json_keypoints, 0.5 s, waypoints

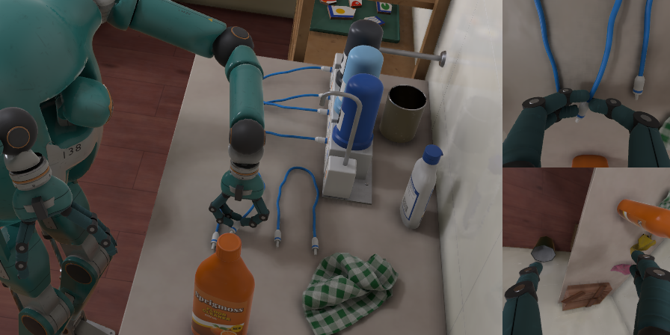R 346 -335 284, 41 -12 -90, 74 62 25, 126, tips 0 -75 146, 12 74 147, -12 74 147. L 486 68 32, 6 -11 -99, 98 21 4, 5, tips 0 12 129, 12 -4 131, -12 -17 130. Camera 861 -944 1309, -24 66 -71, 90 43 9
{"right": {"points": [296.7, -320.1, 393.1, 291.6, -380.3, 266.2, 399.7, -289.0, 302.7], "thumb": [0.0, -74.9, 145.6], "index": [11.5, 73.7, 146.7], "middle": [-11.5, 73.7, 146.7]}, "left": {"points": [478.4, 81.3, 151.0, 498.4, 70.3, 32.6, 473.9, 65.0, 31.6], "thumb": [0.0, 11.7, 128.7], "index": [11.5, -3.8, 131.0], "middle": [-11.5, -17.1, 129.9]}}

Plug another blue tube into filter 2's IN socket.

{"right": {"points": [296.4, -321.3, 393.7, 290.8, -380.5, 266.4, 398.7, -289.0, 303.0], "index": [11.5, 73.6, 146.8], "middle": [-11.5, 73.6, 146.8]}, "left": {"points": [433.4, 156.8, 256.0, 478.2, 153.9, 144.3, 461.9, 143.3, 139.8], "thumb": [0.0, 1.2, 122.5], "index": [11.5, 6.8, 125.2], "middle": [-11.5, -8.5, 126.3]}}
